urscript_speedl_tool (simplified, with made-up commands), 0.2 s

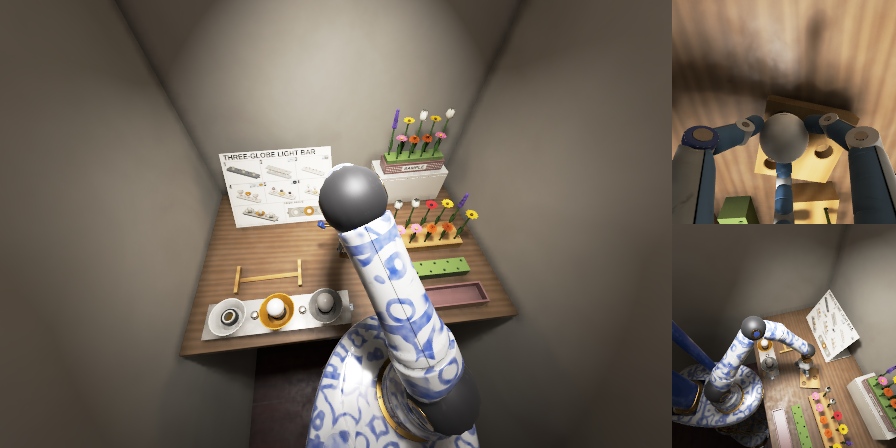R 43 711 463, 1 100 1, 48 -1 88, 48, tips 0 -32 147, 28 16 147, -28 16 147. Base. Camera 778, 0 79 61, 100 0 0

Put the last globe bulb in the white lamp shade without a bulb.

speedl(in_tool([-0.001, -0.001, -0.068, 0.00, 0.00, -0.04]), a=5)
rq_move(196)
set_thumb([0.000, 0.000, 0.000])
set_index([-0.008, -0.005, -0.003])
set_middle([0.005, -0.003, -0.003])
set_base([0.000, 0.000, 0.00])
